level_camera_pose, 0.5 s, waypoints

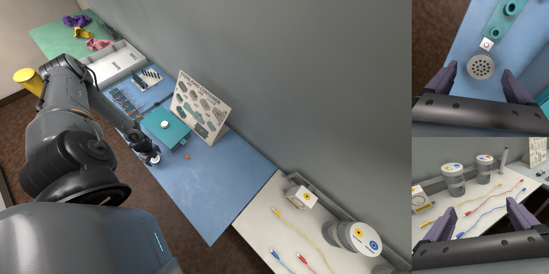R 275 647 -270, 94 35 4, 12 -21 -97, 94. L -310 877 298, 0 100 0, 44 0 90, 84. Base. Head 57 64. Camera 927, 0 90 45, 100 0 0
R569662182594535504512479403094 L423719325500600500544500590084 B500500500 E500500

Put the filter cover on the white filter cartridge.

L423725325500600500544500590084
